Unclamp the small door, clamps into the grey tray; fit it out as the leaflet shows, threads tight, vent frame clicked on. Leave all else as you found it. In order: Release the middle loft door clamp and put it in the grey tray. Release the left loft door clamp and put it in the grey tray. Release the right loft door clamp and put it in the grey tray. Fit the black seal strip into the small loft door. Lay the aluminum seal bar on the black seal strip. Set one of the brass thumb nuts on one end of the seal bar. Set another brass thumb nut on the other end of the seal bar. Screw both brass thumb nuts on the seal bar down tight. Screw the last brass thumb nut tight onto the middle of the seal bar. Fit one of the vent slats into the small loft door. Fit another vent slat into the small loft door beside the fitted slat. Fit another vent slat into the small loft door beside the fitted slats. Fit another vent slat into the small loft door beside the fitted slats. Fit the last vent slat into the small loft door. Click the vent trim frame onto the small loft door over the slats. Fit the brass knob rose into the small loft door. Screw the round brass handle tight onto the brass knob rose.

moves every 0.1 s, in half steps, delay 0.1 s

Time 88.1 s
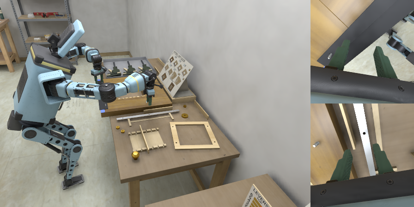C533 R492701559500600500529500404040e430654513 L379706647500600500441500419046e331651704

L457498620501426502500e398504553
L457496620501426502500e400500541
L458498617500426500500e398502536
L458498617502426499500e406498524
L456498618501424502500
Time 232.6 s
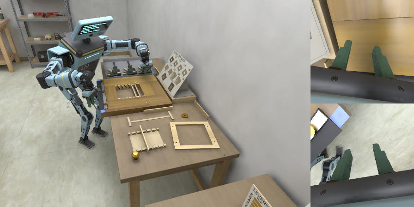C533 R390702548500600500477500403040e314660560 L488703690519598504402518506040e451651758

L570494595498516516500e494502545
L567494594498516516500
L565494588497516514500
L557496581499514513500
L542496559499512509500
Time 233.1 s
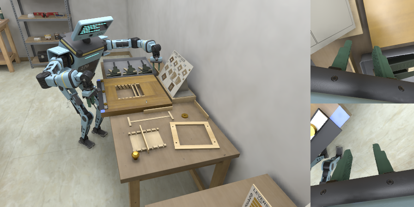C533 R390701548500600500477500403040e314660560 L507702715504600500402504520040e450652769

L525498535500508504500
hold
L503500503
hold
hold
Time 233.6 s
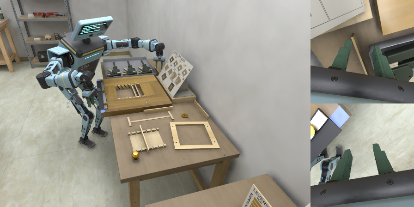C533 R390701548500600500477500403040e314660560 L511701721500600499403500524040e450652769

B501499502
B504496510
B510491523
B518485537
L501502497501500502500 B524480549
